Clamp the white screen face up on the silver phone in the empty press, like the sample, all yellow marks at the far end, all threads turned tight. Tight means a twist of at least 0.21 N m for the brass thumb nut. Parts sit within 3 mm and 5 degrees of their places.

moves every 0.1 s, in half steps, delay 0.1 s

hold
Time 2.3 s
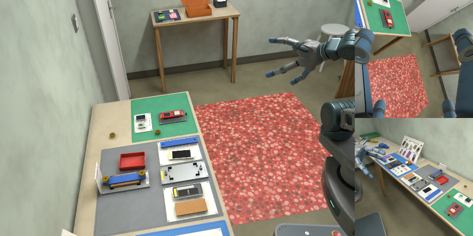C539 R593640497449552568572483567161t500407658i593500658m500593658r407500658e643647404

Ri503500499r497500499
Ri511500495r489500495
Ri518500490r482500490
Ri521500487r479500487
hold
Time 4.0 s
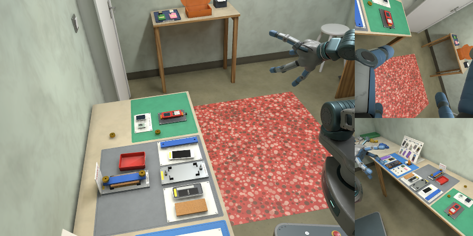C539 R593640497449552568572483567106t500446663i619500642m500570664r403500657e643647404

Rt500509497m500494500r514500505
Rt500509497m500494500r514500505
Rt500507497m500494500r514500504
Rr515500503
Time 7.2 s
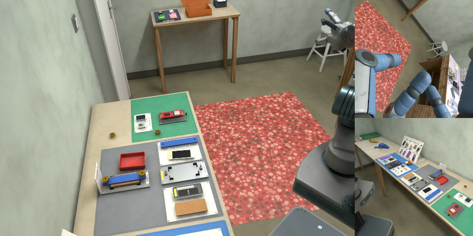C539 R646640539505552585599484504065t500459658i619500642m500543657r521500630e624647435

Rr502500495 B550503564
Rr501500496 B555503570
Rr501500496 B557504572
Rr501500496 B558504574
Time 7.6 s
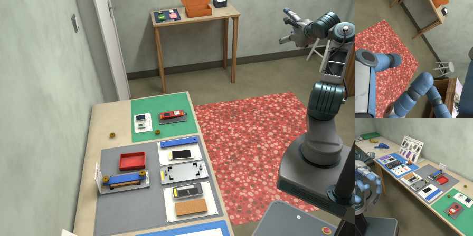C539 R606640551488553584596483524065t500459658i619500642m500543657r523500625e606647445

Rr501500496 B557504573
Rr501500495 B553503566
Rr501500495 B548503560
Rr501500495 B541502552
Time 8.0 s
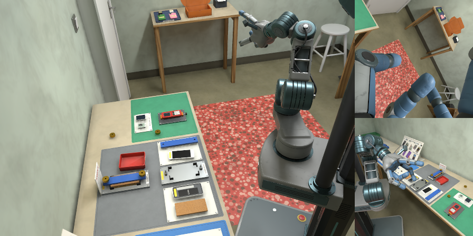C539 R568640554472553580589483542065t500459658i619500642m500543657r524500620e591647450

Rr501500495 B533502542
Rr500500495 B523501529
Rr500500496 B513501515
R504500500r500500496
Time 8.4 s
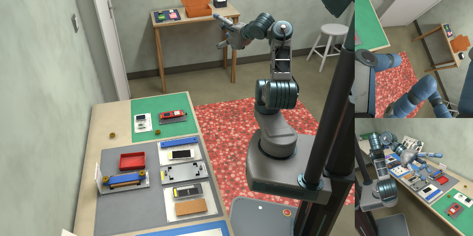C539 R545640553463553577584483552065t500459658i619500642m500543657r524500613e577647452

Rr500500495
Rr500500495
Rr500500495
Rr500500495
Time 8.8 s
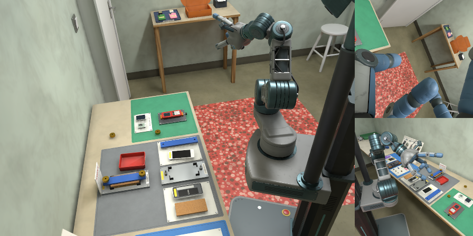C539 R545640553463552577584483552065t500459658i619500642m500543657r525500608e577647452

Rr500500495
Rr500500495
Rr499500495
Rr499500496
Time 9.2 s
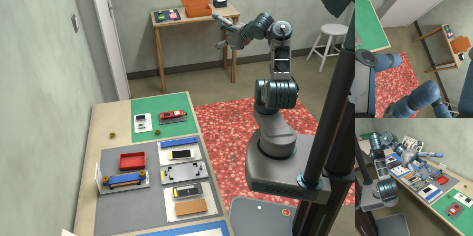C539 R545640553463552577584483552065t500459658i619500642m500543657r524500602e577647452

Rr499500497
B500500500
Rr500500499e517502495
Re535506489
Re541508489
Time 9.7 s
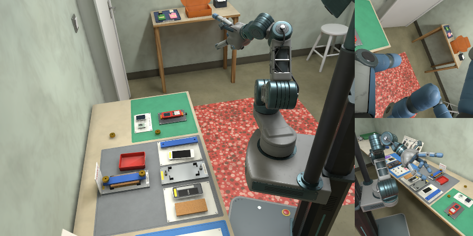C539 R545640553463553576584484552065t500459658i619500642m500543657r523500599e581647451

Re537510490
Re534510494
Re531508497
Re526506499
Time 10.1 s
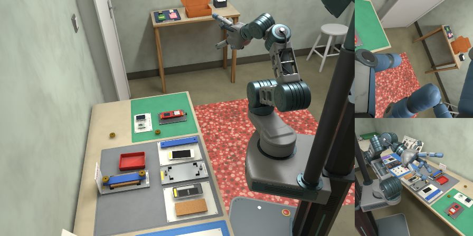C539 R545640553462553576583484553065t500459658i619500642m500543657r524500599e588648450

Re522506501
Re519504505
R496504495499500498500e512504501
R479516483498498495500e489504490
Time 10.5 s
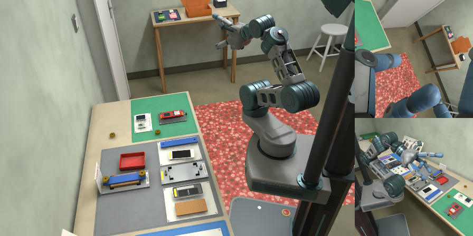C539 R545640553462553576583484553065t500459658i619500642m500543657r524500599e595649451

R459532468495494489500
R438548449493488484500
R429560438489484481500
R427564429487482480500
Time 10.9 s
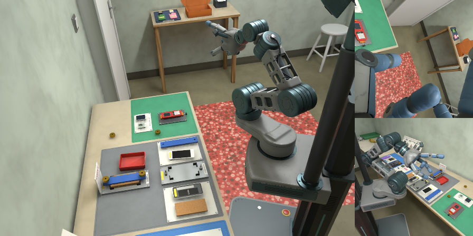C539 R537647546462558573580480557065t500459658i619500642m500543657r524500599e589650446

R427566423487480482500
R429566420486480482500
R433564418486480482500e448480436
R439562417486478484500e448478436
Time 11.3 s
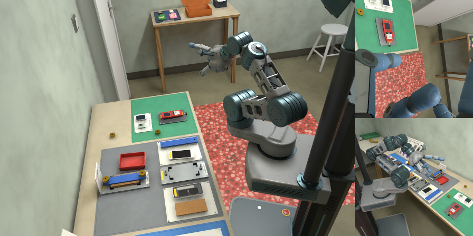C539 R522661530463569562568475569065t500459658i619500642m500543657r524500599e577649434

R443560420487478486500e457458432
R452554425488480488500e495424443
R455552424489480490500e541418475
R458552420489480490500e563428503
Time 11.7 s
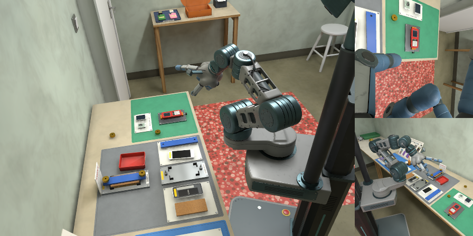C539 R509675511463579548552475581065t500459658i619500642m500543657r524500599e571635419

R460558415488480488500e561442523
R459564407488478488500
R463564401489476490500e529466526
R466564399489474490500e506460515
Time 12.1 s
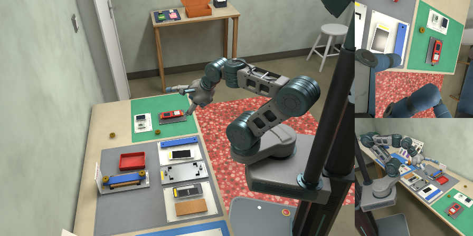C539 R501688492463586536537479590065t500459658i619500642m500543657r524500599e581625424

R469564396487474490500e491458509
R474566396487474490500e484462507
R481566397486474493500e481470506
R484566395487474495500e478478505
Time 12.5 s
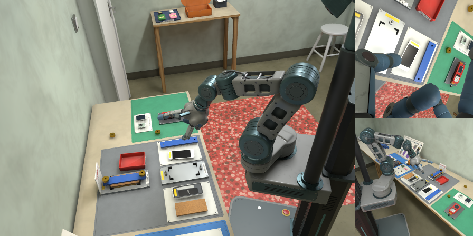C539 R495702471465591521518485597065t500459658i619500642m500543657r524500599e578617426

R489564396487474495500e476484506
R495566399487474495500e473492508
R497570409486474498500e466498508
R501576428487476499500e460506509
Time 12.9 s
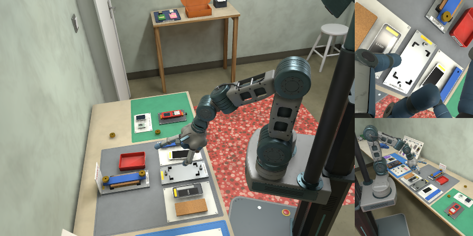C539 R493716449466594506499493600065t500459658i619500642m500543657r524500599e572615428

R502580451489480500500e452514515
R501576473494486501500
R500564489496494500500
R500544496
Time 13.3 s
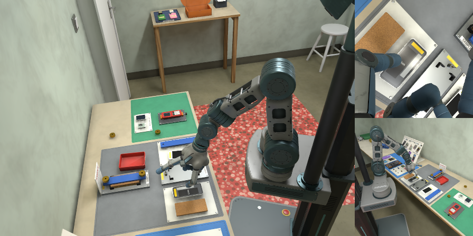C539 R493731439466594497488499599065t500459658i619500642m500543657r524500599e563617430

R502522499
hold
hold
hold
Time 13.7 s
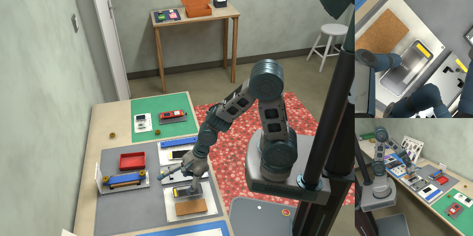C539 R493737439466594495487500599065t500459658i619500642m500543657r524500599e558618432

R499518498
R498538496e469514505
R498546496e466522506
R501542497
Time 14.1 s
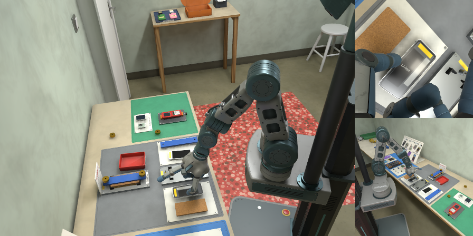C539 R493742438466594495487500599065t500459658i619500642m500543657r524500599e553621433

R501532497
R500524500
R500512500
hold
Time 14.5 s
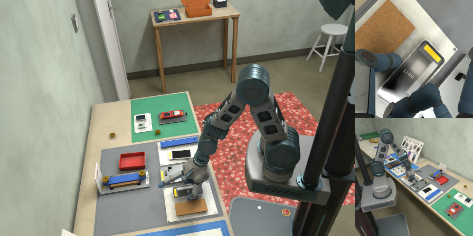C539 R493748438466594495487500599065t500459658i619500642m500543657r524500599e548623434

R500500500
hold
hold
Rt500504500m500492500
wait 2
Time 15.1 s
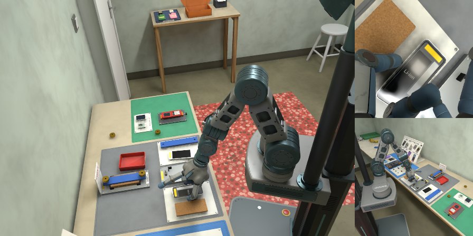C539 R493749438466594495487500599057t500462658i619500642m500538657r524500599e548623435

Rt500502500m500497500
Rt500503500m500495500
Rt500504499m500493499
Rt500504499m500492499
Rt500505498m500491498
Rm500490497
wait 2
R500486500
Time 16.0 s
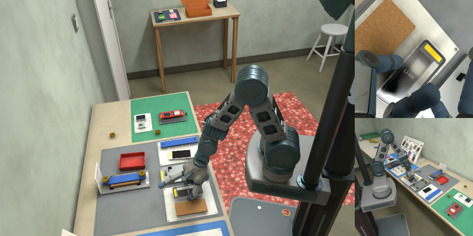C539 R493749438466594495487500599054t500463657i619500642m500535658r524500599e548623435

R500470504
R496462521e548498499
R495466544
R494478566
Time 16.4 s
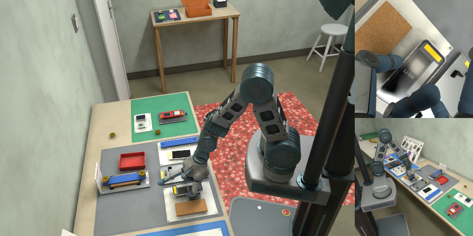C539 R493744440466594495487500599054t500463657i619500642m500535658r524500599e553622434

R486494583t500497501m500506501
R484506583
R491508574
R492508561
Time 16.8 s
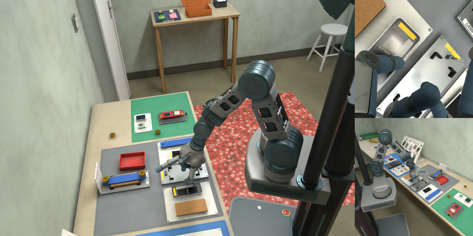C539 R491742455466594495487500599049t500464657i619500642m500532657r524500599e552623441

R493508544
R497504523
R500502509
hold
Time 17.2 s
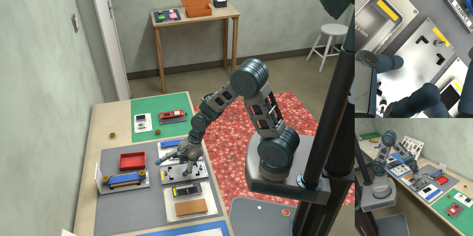C539 R489743465466594495487500599052t500464657i619500642m500535657r524500599e548624446

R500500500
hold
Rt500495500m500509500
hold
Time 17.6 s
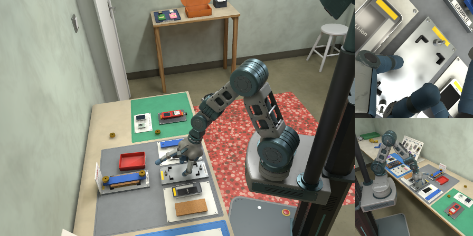C539 R489743465466594495487500599055t500462657i619500642m500536657r524500599e548624446

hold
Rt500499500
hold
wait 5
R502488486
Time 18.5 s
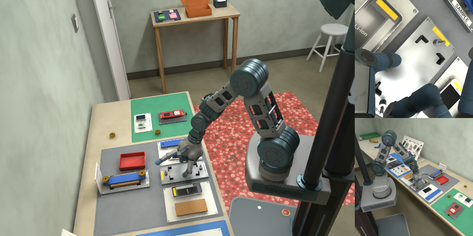C539 R489743465466594495487500599066t500459657i619500642m500543657r524500599e548624446

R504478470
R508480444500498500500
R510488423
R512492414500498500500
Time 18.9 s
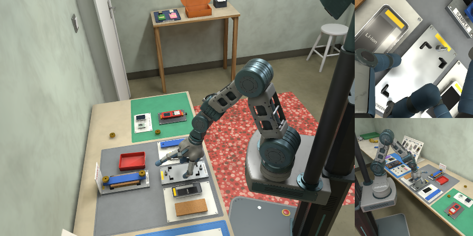C539 R490740458466594495487500599066t500459657i619500642m500543657r524500599e552622442

R514494417500498500500
R508496435500498500500
R506496454500498500500
R503498477
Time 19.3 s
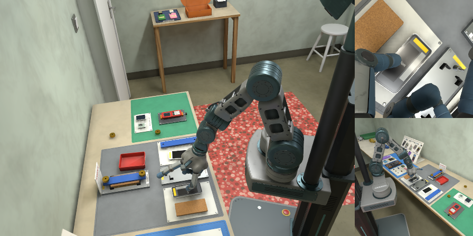C539 R493739441466594495485500599066t500459657i619500642m500543657r524500599e558620433

R501500493
hold
hold
hold
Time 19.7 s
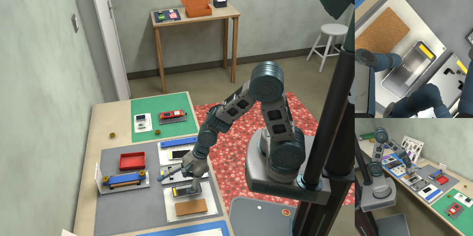C539 R493738439466594495485500599066t500459657i619500642m500543657r524500599e558620432

R498516501
R496534502
R496540502
R498536501
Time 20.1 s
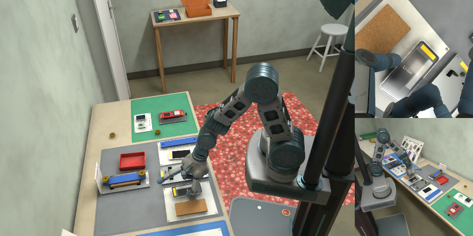C539 R492743439466594495485500599066t500459657i619500642m500543657r524500599e555621433

R499528498
R499520498
R500510500
R501504502
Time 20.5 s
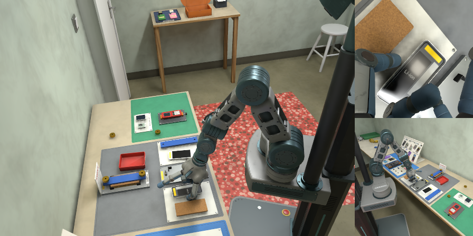C539 R492748439466594495485500599066t500459657i619500642m500543657r524500599e549624435

hold
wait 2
Rt500507500m500492500
hold
Rt500505500m500493500
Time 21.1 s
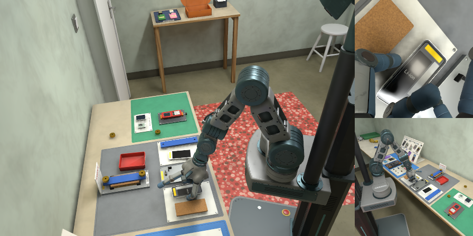C539 R492749439466594495485500599063t500460657i619500642m500542657r524500599e549624435

Rt500503500m500495500
Rt500504500m500492500
Rt500505499m500491499
Rt500506499m500490498
Rt500507498m500488496
Rt500508497
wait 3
R500480500
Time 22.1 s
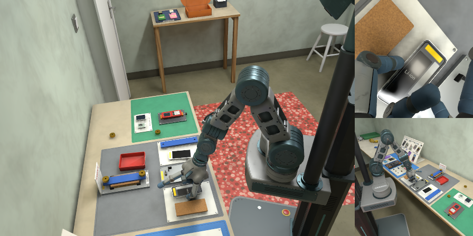C539 R492749439466594495485500599053t500465658i619500642m500537659r524500599e549624435

R499462507
R496460537e529486507
R493472573500502500500e511494526
R488488593500504500500e491502539
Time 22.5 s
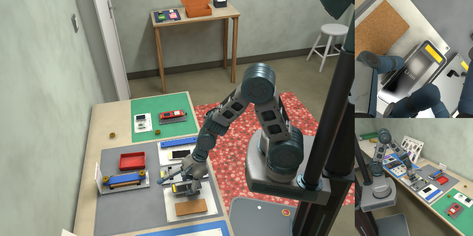C539 R492742444466594495485500599053t500465658i619500642m500537659r524500599e553622437

R489500594e478506545
R492508580500502500500e476510544
R494510562e480510535
R497506532
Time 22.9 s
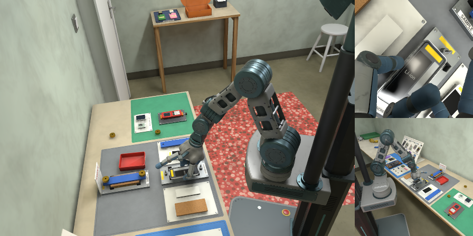C539 R490742460466594495487500599053t500465658i619500642m500537659r524500599e550623444

R499502512
hold
hold
R499504498
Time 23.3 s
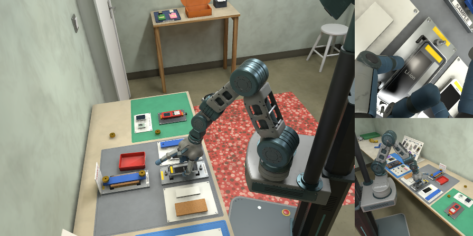C539 R490743465466594495487500599053t500465658i619500642m500537659r524500599e548624446

R499506498500502500500
R499510498
R500512500
R500514500
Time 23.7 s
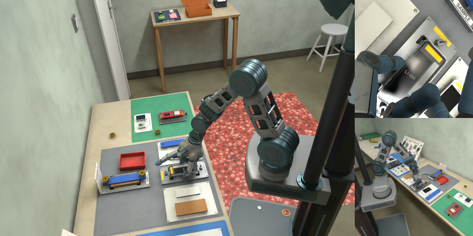C539 R489744464466594496488500599053t500465658i619500642m500537659r524500599e547624447

R500512500
R500508500
hold
Rt500501500m500497499
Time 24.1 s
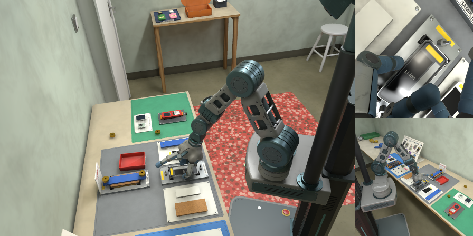C539 R489747464466594496488500599053t500465658i619500642m500537658r524500599e546625448

Rm500495498
Rm500494497
Rt500494500m500503499
Rt500491499m500507499
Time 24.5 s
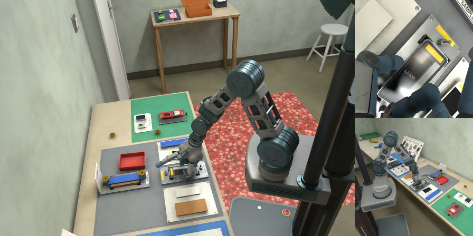C539 R489747464466594496488500599055t500464658i619500642m500537658r524500599e546625448

Rt500489498m500509500
Rt500496499m500505501
Rt500502501m500501501
Rt500505501m500498500
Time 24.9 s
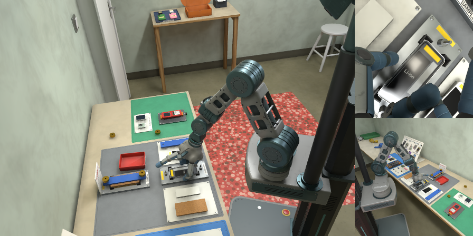C539 R489747464466594496488500599072t500454657i619500642m500545658r524500599e546625448

Rm500497500
Rt500502500m500495499
Rt500501500m500497500
Rm500499500
